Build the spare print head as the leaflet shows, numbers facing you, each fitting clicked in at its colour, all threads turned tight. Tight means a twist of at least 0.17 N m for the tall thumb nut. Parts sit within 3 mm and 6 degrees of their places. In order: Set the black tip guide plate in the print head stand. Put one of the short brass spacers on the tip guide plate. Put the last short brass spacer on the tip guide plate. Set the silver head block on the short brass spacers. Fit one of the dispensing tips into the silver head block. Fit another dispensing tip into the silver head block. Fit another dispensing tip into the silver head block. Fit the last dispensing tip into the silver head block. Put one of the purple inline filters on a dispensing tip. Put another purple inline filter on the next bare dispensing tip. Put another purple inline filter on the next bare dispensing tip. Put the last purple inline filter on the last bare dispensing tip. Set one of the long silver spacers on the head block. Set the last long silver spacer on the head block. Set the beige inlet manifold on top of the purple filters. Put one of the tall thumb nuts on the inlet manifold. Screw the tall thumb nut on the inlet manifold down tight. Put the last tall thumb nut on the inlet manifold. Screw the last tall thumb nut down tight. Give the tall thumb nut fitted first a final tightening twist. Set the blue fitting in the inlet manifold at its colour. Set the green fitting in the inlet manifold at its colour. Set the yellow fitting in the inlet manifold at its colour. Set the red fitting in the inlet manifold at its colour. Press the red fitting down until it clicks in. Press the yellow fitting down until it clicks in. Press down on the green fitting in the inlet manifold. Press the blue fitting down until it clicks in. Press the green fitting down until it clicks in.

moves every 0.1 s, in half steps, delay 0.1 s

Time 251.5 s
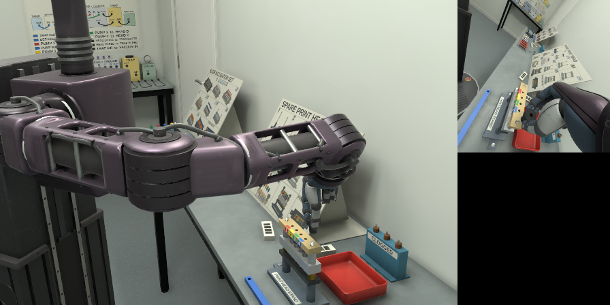C519 R535591428500600500500500600016t513523605i520552606m506552605r491536547l482535542e478546377

R499516501
R500506503
hold
hold
hold
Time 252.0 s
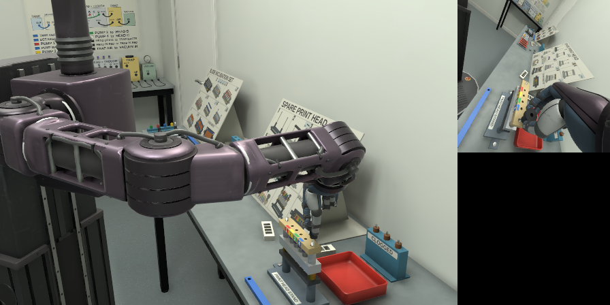C519 R535594428500600500501500600016t512523604i520552606m505552605r491536547l482535542e477548377

R500498503501500504500
R500498503504500507500
R500500506504500510500
R500502506504500510500e509494513
R498506504
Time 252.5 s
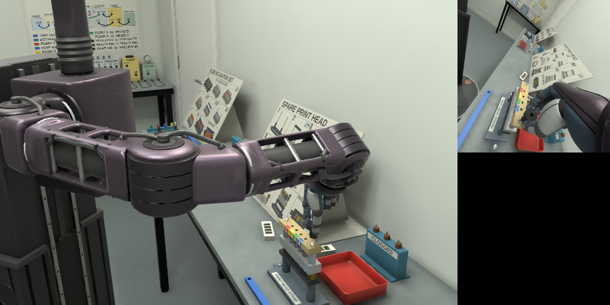C519 R535594428496600502501498600016t512523604i520552606m505552605r491536547l482535542e478549378

R501512501
R500516503
R500516503
hold
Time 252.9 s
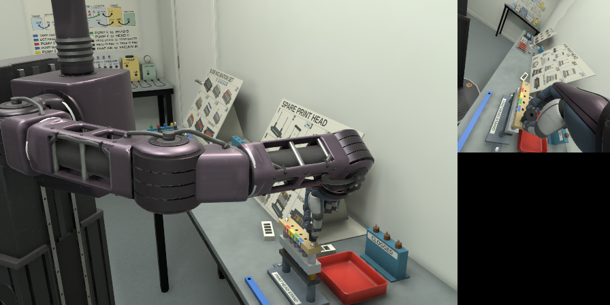C519 R535596428493600503501497600016t512523604i520552606m505552605r491536547l482535542e479549380

R499504501
hold
hold
R500500503500538500500e480482469
R499500501499578501500
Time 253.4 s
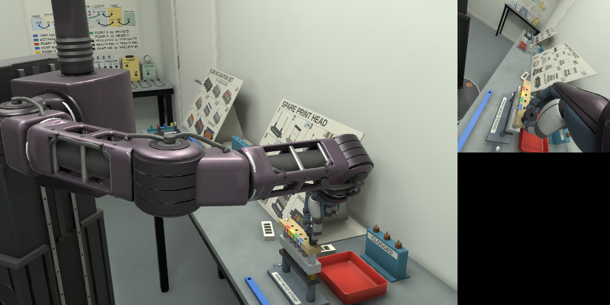C519 R535597428493600503501497600016t512523604i520551606m505552605r491536547l482535542e479550380

R497500500499602499500t501516496i498489496
R499500501499602499500t502517495i498488495m500495498
R500500503501588499500t503519495i497487495m500493498e475414485
R500500503501572499500t505520494i497487495m500492497
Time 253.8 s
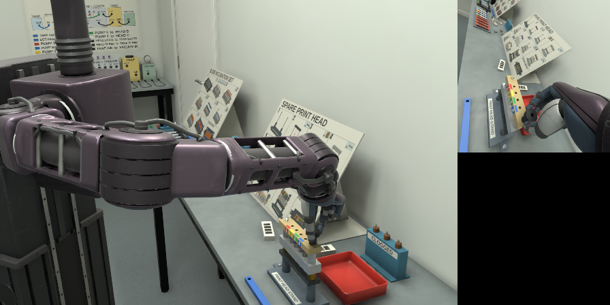C519 R535597428496600504555499584016t510523604i521551606m505553605r491536547l482535542e472541370

R500500503501564499500
R499500501501560501500e504424534
R497500503501560501500t505517496i497488496m500494498e503466519
R497500503501562501500t505515496i497489496m500495498e502512496
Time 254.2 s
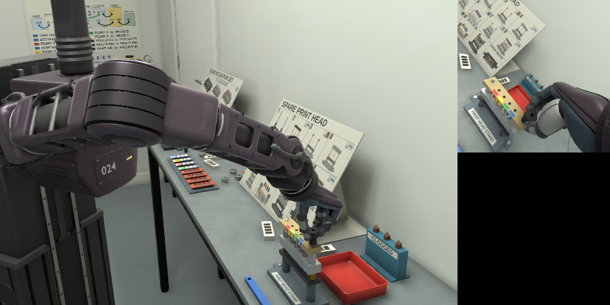C519 R535597428499600507586498551015t510523604i521551606m505552605r491536547l482535542e471523374

R499500501500568500500t506517496i497488496m500493498
R500500500500582500500t506519494i498487495m500492496
R500500500499596499500m500491496
R499500501499604499500i497486495
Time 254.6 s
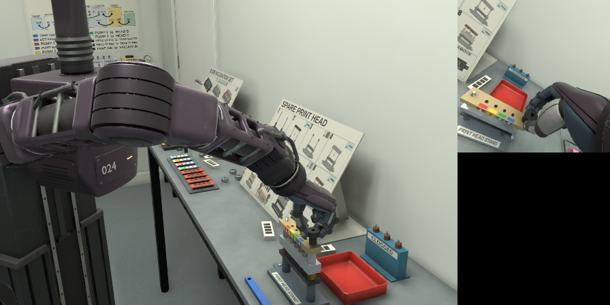C519 R535597428501600507600498509016t511524605i521551606m505553605r491536547l482535542e472526375

R499500501500596500500e541496563
R499500501500564500500
Rt504518495i497488495m499492497
Rt504514496i497490496m499494498
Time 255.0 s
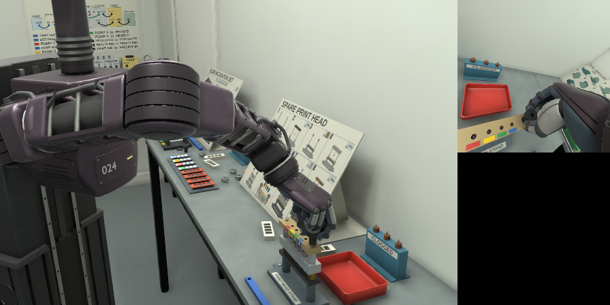C519 R535597428505600505588498452015t511524605i521550606m506553605r491536547l482535542e479526384

Rt505514496
hold
Rt501507498i499495498m500497499
Rt499500500i501500500m500501500
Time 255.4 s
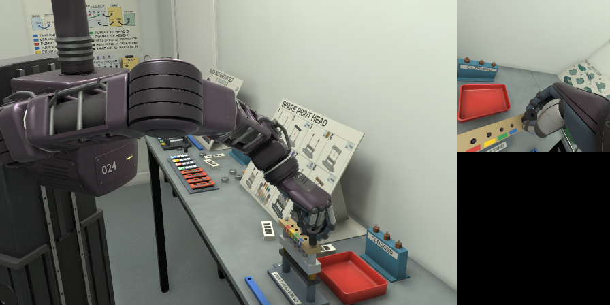C519 R535597428505600505586498450016t512523605i520551606m505553605r491536547l482535542e479526385

Rt499498500i501502500m500503500
Rt500496500i500504500m500505500
Rt500490500i501513499m500511500r500500501l500499502
Rt501493500i499513499m500508500r500499503
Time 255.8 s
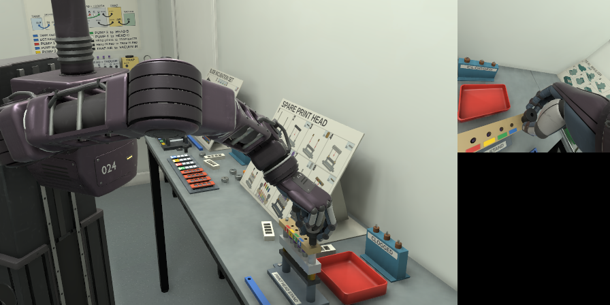C519 R535597427505600505586498450021t511521605i521553606m505555605r491536547l482535542e479526385

Rt501497499i499508499r500498506l501498505
Rt501501500i499501500l501499503
Rr500500502
Rr500500502l500500501
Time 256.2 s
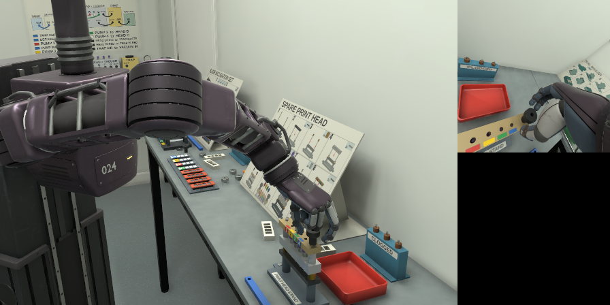C519 R535598427505600505586498450037t512515604i520565605m505563605r491534552l482533547e479526385

Rl500500501
Rr500499502
Rr500500502l500500501
Rl500500501
R504498499l500500501
R516498491l501500501
R526498495500496500500
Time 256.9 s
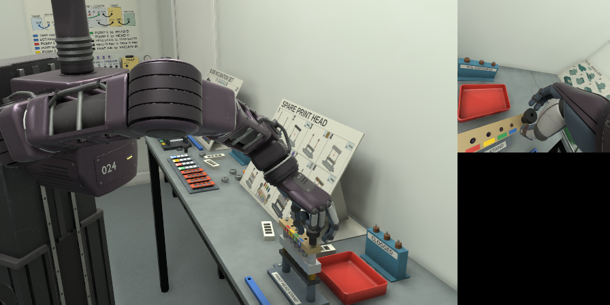C519 R535597427505600505586498450035t512515605i520563605m505563605r491534555l482533549e479526385

R532498506500490500500
R538498509499482499500l500500501
R541500500499480499500t501507499
R536500486500480500500t501511499e496502493
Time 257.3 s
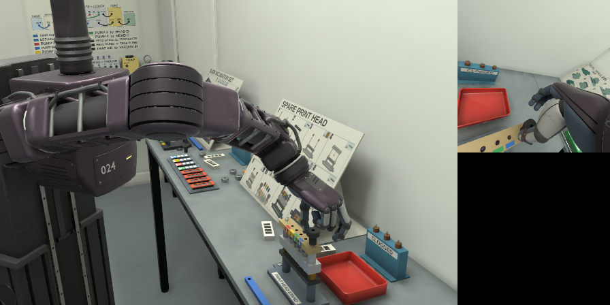C519 R540597428505600505589498455044t512507605i520563605m505563605r491534555l482533549e480527385

R525500474501480499500t499512499
R507500472501480499500t497510499
R487500480500480500500t497503499
R472500493500480500500t499498500
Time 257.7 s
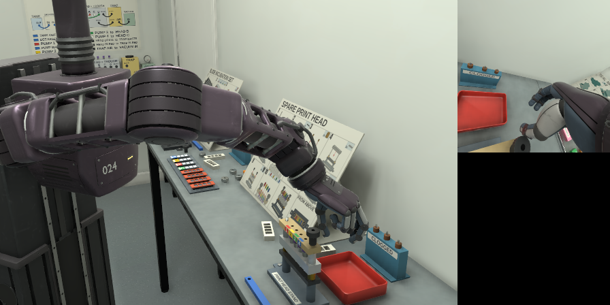C519 R546597424504600506595498468032t513518604i520563605m505563605r491534555l482533550e478528382

R466498507500480500500t500496501
R467500520500480500500
R472500531500480500500t501493501
R487500539500480500500t503491501
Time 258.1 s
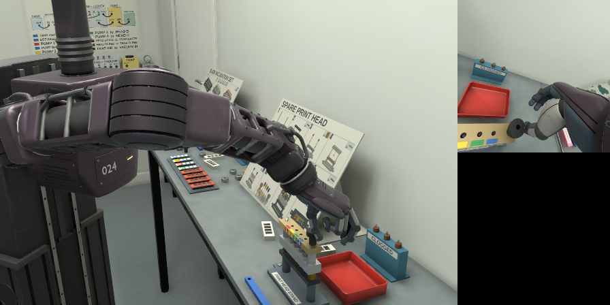C519 R541597423503600506598498480029t510522604i520563605m505563605r491534555l482533550e475527377

R505500544500478500500t506491501
R522500539500478500500t510493501e516498523
R537500529500480500500t514500501
R541500509500482500500t513509501
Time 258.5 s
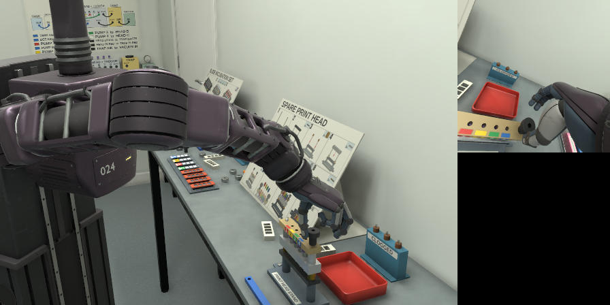C519 R540597429502600506600498495046t506504604i520563605m505563605r491534555l482533550e476527379

R536500492500480500500t506513500
R518500478501480499500t501512500
R497498476501480499500t498508499
R478498482501480499500t495502500
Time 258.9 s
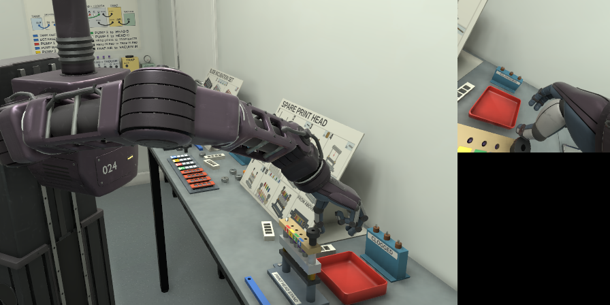C519 R546598428501600507600498509035t519516605i520563605m505563605r491534555l482533550e476528379

R466500493500480500500t494498500
R462502505500480500500t495495501
R462502518500480500500t497491501
R472502531500480500500t500487502
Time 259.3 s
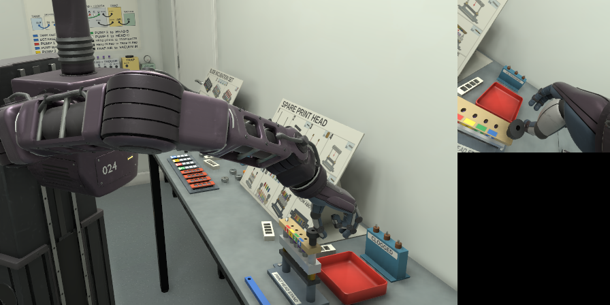C519 R542597426501600507598497521026t511525603i520563605m505563605r491534555l482533550e473528375

R487500542500480500500t504487501e512496516
R506500546500480500500t509490501e520494528
R525500542500480500500t513497501e524500532
R536500527500480500500t513506501
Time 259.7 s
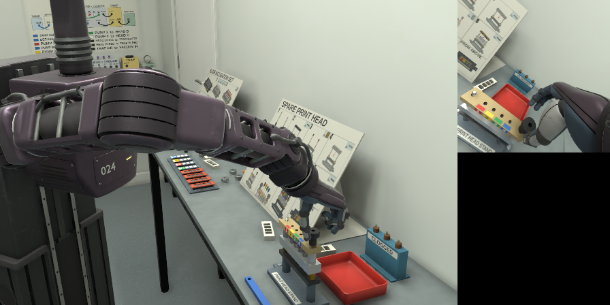C519 R539598431500600507594497534046t504505604i520563605m505563605r491534555l482533550e474527376

R538500509500480500500t508513501
R526500490500480500500t502515500
R509500478500480500500t498512500
R490500474500480500500t496508499
